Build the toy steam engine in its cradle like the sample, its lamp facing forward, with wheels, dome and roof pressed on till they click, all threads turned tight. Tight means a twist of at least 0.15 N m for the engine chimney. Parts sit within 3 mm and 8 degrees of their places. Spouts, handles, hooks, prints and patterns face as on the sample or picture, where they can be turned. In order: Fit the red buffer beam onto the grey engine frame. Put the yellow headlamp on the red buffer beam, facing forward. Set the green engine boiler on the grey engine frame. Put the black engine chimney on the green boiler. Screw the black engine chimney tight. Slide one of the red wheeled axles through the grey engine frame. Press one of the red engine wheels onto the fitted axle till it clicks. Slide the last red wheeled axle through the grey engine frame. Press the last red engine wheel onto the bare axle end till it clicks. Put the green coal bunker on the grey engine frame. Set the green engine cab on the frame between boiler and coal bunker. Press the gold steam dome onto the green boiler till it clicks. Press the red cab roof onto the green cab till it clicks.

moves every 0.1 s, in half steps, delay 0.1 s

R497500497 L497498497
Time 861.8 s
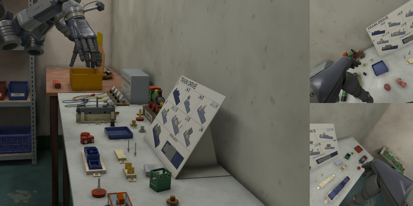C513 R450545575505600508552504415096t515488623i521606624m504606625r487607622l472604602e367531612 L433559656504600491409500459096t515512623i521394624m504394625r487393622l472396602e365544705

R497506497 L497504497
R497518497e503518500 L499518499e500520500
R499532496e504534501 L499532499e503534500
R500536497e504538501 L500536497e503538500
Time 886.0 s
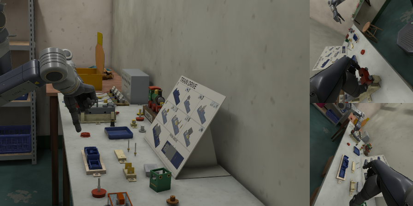C513 R453583528527594519504479598072t515488623i515606624m506543574r490540567l479539560e378578501 L416610699532595503474506596026t513479624i514423625m506455563r490458556l478458551e346586674

L497502500497504500500
L497506500
L499510499
L499510499
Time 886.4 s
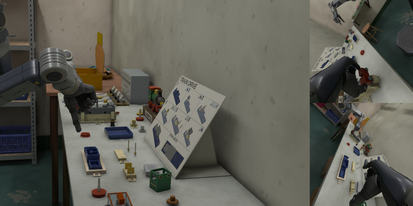C513 R453583528527594519504479598072t515488623i515606624m506543574r490540567l479539560e378578501 L416611699532595501476507597025t511479623i514423625m506455563r490458556l478458551e346585674

L497510500
L497516500
L500520500
L500524500
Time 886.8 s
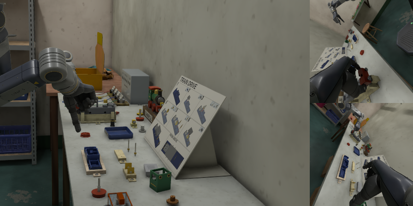C513 R453583527527594519504479598072t515488623i515606624m506543574r490540567l479539560e378578501 L415612699533594501476507597025t509479623i513422625m506455563r490458556l478458551e346585674

L500528500t509461486
L501532501
L501500501500500503500
L501500501500500503500
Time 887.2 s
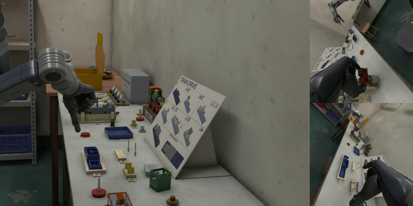C513 R453583527527594520504479598072t515488623i515606624m506543574r490540567l479539560e378578501 L415612699534594501476507597025t509478623i513422625m506455563r490458556l478458551e346586674

hold
hold
hold
hold
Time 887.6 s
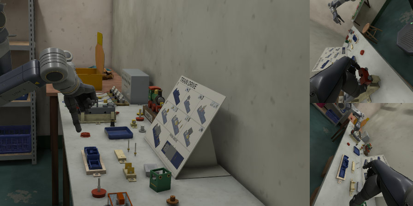C513 R453583528527594519504479598072t515488623i515606624m506543574r490540567l479539560e378578501 L415612699533594501476507597025t511479623i514422625m506455563r490458556l478458551e346586674

L501500499500500503500
L503496500
L501494501t505461485
L500490500
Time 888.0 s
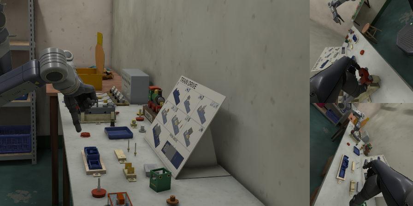C513 R453583528527594519504479598072t515488623i515606624m506543574r490540567l479539560e378578501 L416611699532595501476507597025t512479624i514423625m506455563r490458556l478458551e347585674

hold
hold
hold
hold
L497500500499496501500
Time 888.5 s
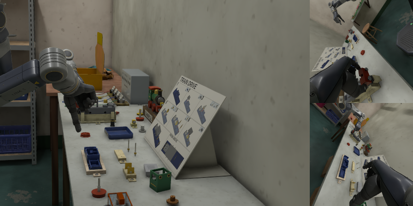C513 R453583528527594519504479598072t515488623i515606624m506543574r490540567l479539560e378578501 L416610699532595501476507597025t511479623i514422625m506455563r490458556l478458551e347585675

L496498499499492501500
L494498500500492500500
L497502500500494500500
L499504501
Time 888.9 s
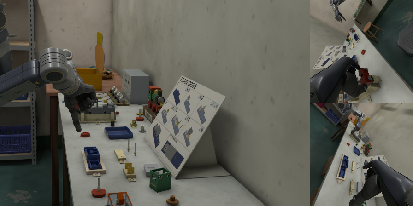C513 R453583528527594519504479598072t515488623i515606624m506543574r490540567l479539560e378578501 L416610699531595502472507596025t511479623i514422625m506455563r490458556l478458551e346586674

L499508501t504461486
L497510500
L499512499
L499512499
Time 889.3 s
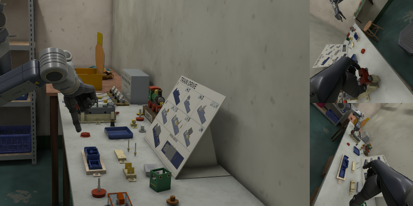C513 R453583528527594519504479598072t515488623i515606624m506543574r490540567l479539560e378578501 L416612700531595502470507595025t509479623i514422625m506455563r490458556l478458551e346586673

L499516499
L499520499
L500524500
L500528500t512461486
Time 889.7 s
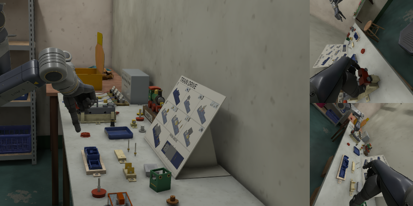C513 R453583527527594519504479598072t515488623i515606624m506543574r490540567l479539560e378578501 L416612700532595503470507595025t506479623i513422625m506455563r490458556l478458551e346586673

L500500503500500500500
L499500501500500503500
hold
hold
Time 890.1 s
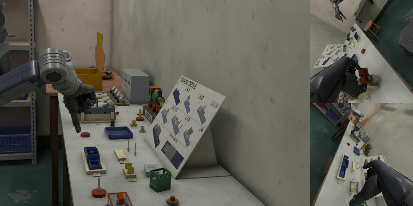C513 R453583527527594519504479598072t515488623i515606624m506543574r490540567l479539560e378578501 L416612700532595502470508595025t511479623i514423625m506455563r490458556l478458551e346586673

L499506499500500500500t506461485
L499506499
hold
L499502499500502503500
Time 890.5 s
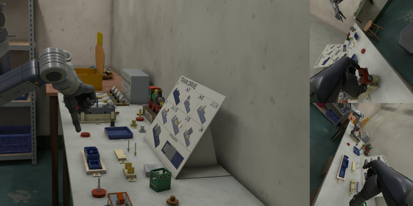C513 R453583527527594519504479598072t515488623i515606624m506543574r490540567l479539560e378578501 L416612700532595502470508595025t511479623i514423625m506455563r490458556l478458551e346586673

L497498497t505461485
L497494497
L496490499
L496490499
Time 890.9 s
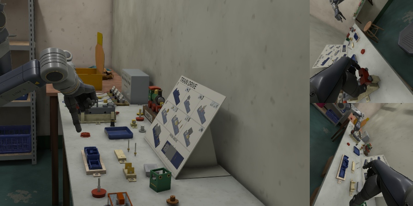C513 R453583528527594519504479598072t515488623i515606624m506543574r490540567l479539560e378578501 L416611699531595502471507595025t510479623i514423625m506455563r490458556l478458551e346586673

hold
hold
hold
L497500500499498501500
L497498500497494503500
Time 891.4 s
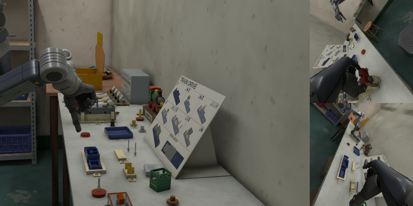C513 R453583528527594519504479598072t515488623i515606624m506543574r490540567l479539560e378578501 L415610699531595502471507595025t509479623i514423625m506455563r490458556l478458551e346586673

L499498499496492501500
L499502499
L499504499
L497508500
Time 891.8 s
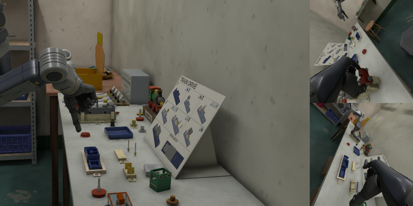C513 R453583528527594519504479598072t515488623i515606624m506543574r490540567l479539560e378578501 L415610699530596501467509594025t509479623i514423625m506455563r490458556l478458551e346586673

L497510500t505461486i507545483
L500510500
L500512500
L497516500
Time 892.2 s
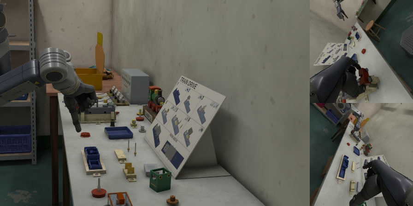C513 R453583528527594519504479598072t515488623i515606624m506543574r490540567l479539560e378578501 L415612699530595501467509594025t506478623i516423625m506455563r490458556l478458551e346586672

L499518501t512463487
L501522501
L501526501t516463487
L500530500
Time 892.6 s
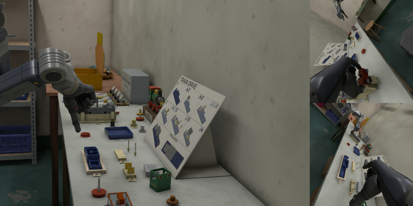C513 R453583527527594520504479598072t515488623i515606624m506543574r490540567l479539560e378578501 L415612699531595501467509594024t502477622i517423625m506455563r490458556l478458551e346586672

L500502503499500501500
L501500501500500503500
hold
hold
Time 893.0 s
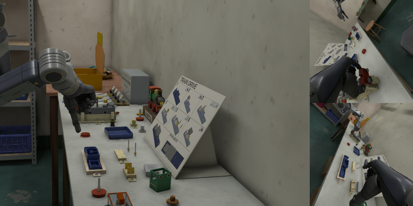C513 R453583528527594519504479598072t515488623i515606624m506543574r490540567l479539560e378578501 L415612699531595501467510594025t507479623i517423625m506455563r490458556l478458551e346586672

L497506500t509461486
hold
L497504500
L497500500500498503500
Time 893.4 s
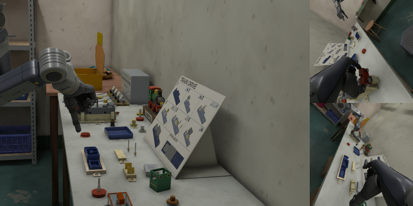C513 R453583527527594519504479598072t515488623i515606624m506543574r490540567l479539560e378578501 L415612699531595501467509594025t506479623i517423625m506455563r490458556l478458551e346586672

L499496501
L499492501501500501500
L497490500
Lt508461486
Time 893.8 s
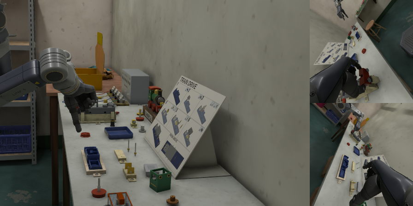C513 R453583528527594519504479598072t515488623i515606624m506543574r490540567l479539560e378578501 L415611699529596502466509594025t506479623i517423625m506455563r490458556l478458551e346586672

hold
hold
L497498500500496500500
L496496501496484499500
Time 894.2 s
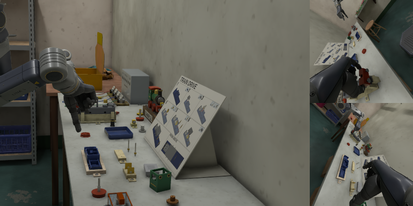C513 R453583528527594519504479598072t515488623i515606624m506543574r490540567l479539560e378578501 L415610699529596502466508594024t504478623i517423625m506455563r490458556l478458551e346586672

L494496503494478497500
L496500501
L497504500499496499500
L500508500
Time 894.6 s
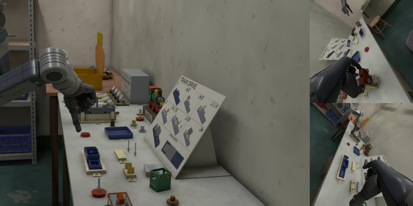C513 R453583528527594519504479598072t515488623i515606624m506543574r490540567l479539560e378578501 L415610700530595503457511589024t504478622i517423625m506455563r490458556l478458551e345587670

L500510500
L499510499
L497510500
L497512500
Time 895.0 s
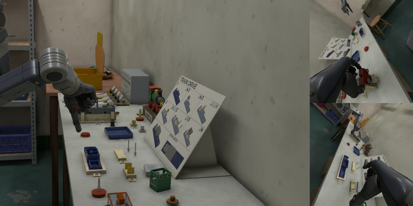C513 R453583528527594519504479598072t515488623i515606624m506543574r490540567l479539560e378578501 L415612700530595503456512589024t504478622i517423625m506455563r490458556l478458551e345588669

L499516499
L499520499
L500524500
L500528500t516462487
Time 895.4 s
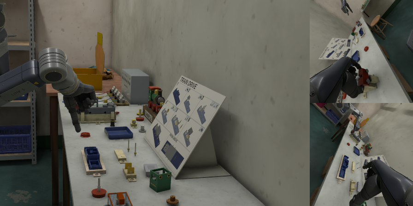C513 R453583527527594519504479598072t515488623i515606624m506543574r490540567l479539560e378578501 L415612700532595503456512589024t502478622i517423625m506455563r490458556l478458551e345588669

L500502503500500500500
L499500501500500503500
hold
hold
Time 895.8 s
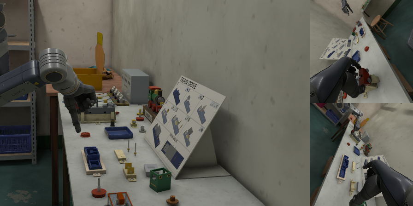C513 R453583527527594519504479598072t515488623i515606624m506543574r490540567l479539560e378578501 L415612700532595503456512589025t506479623i517423625m506455563r490458556l478458551e345588669

hold
hold
L500500497500500503500t510461486
L500494497
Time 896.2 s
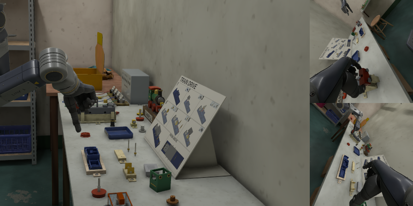C513 R453583527527594519504479598072t515488623i515606624m506543574r490540567l479539560e378578501 L415612700531595503456512589025t506479623i517423625m506455563r490458556l478458551e345588669

L500490497
L497488497500502500500
L497492497
hold
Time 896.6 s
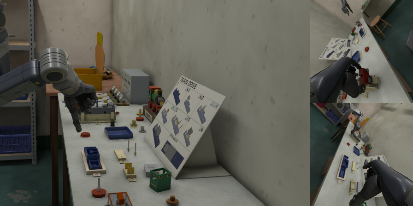C513 R453583528527594519504479598072t515488623i515606624m506543574r490540567l479539560e378578501 L415610699530595503457511589025t506479623i517423625m506455563r490458556l478458551e345588669

Lt509461486
hold
R497500503 Lt508464488i504542485
R497502517 Lt508468491i503538488r500499499
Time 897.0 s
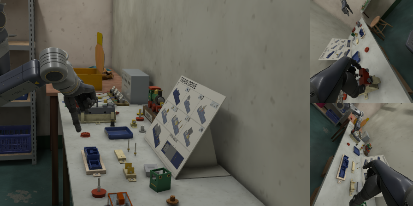C513 R453583528527594519504479598072t515488623i515606624m506543574r490540567l479539560e378578501 L415610699530595503457511589025t505479623i517423625m506455563r490458556l478458551e345587669

R498504537503502500500 Lt508472492i503535490
R496508568503504500500 Lt507473493i505532491
R495512595504506501500 Lt505476495i504526494
R495512612504506501500 Lt504480496i501521495
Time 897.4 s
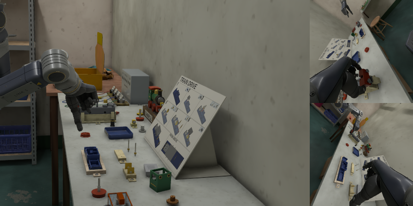C513 R453584536527594520505478597072t515488623i515606624m506543574r490540567l479539560e377580505 L415610699530595503457511589026t505481623i517426625m506455563r490457556l478458551e345587669

R497512619507506501500 Lt505481497i500520496
R495512620507506501500e494516538 Li500519496
R494514619507508501500e495512534 Lt505476495i501521495
R495512617507508498500 Lt504475494i501522494
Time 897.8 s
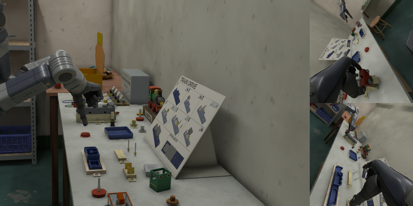C513 R453587562526594523510474596072t515488623i515606624m506543574r490540567l479539560e377585515 L415610699530595503457511589027t505483623i517426626m506455563r490457556l478458551e345587669

R495512617507506498500 Lt504474494i502523494
R495512617507508501500 Lt505475495
R497514619507508501500 Lt506477496
R497514619508508500500
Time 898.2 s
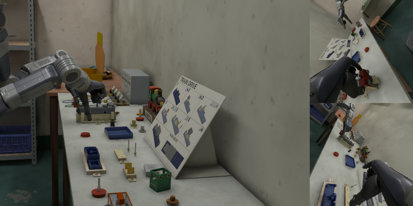C513 R453589586527593525515470594072t515488623i515606624m506543574r490540567l479539560e378587522 L415610699530595503457511589026t503482623i517426626m506455563r490457556l478458551e345587669

R497514616507508498500 Lt507476495
R497516616507508498500
R497516616510508498500
R498518617510508498500
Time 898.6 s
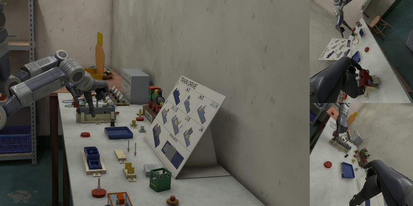C513 R453593616528592529522465591072t515488623i515606624m506543574r490540567l479539560e384586528 L415610699530595503457511589026t503482623i518426626m506455563r490457556l478458551e345587669

R498518617508510500500e545484546
R497520616508510500500
R498524615510510498500
R499528608508510497500
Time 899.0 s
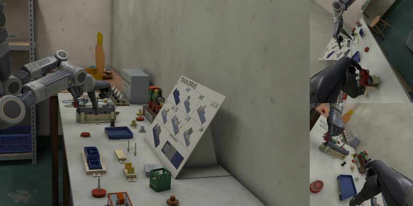C513 R453597639530590532527460588072t515488623i515606624m506543574r490540567l479539560e394583539 L415610699530595503457511589026t503482623i518426626m506455563r490457556l478458551e345587669

R499532593508510497500
R498530562508508497500
R501524531507506498500
R502514510
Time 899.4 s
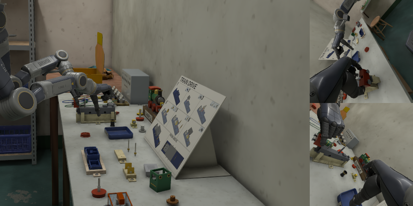C513 R453604663533587535532454583072t515488623i515606624m506543574r490540567l479539560e396580552 L415610700530595502457511589026t503482623i518426626m506455563r490457556l478458551e345587669

hold
hold
hold
hold
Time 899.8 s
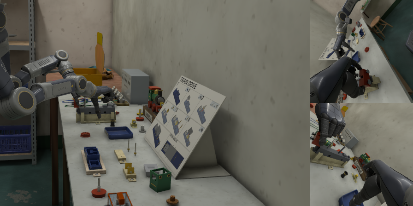C513 R453606665534587536533453582072t515488623i515606624m506543574r490540567l479539560e395580554 L415610699530595502457511589026t503482623i518426626m506455563r490457556l478458551e345587669

hold
R500498494
L499498496
R499498496
hold
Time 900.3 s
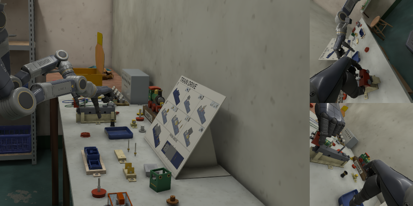C513 R453606665534587536534453582072t515488623i515606624m506543574r490540567l479539560e395580554 L415610699530595502457511589026t503482623i518426626m506455563r490457556l478458551e345587669

hold
L500498497499498501500
L500500497499496501500
L501500496497492500500
L501502493496490501500
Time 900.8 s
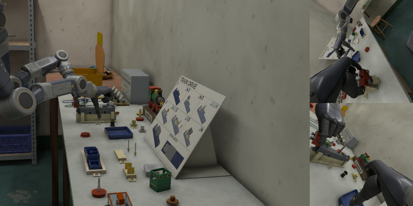C513 R453606665534587536533453582072t515488623i515606624m506543574r490540567l479539560e395580554 L415610699529596502455512589026t503482623i518426626m506455563r490457556l478458551e345588669

L501502493496492501500
L501500496
L500498497499498499500
hold
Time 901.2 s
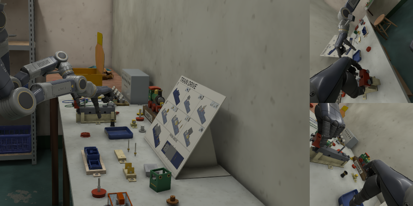C513 R453606665534587536533453582072t515488623i515606624m506543574r490540567l479539560e395580554 L416611698529596501450514586026t503482623i518426626m506455563r490457556l478458551e345588668

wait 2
L499500499
L499502499
L500502497499500499500
L500502497
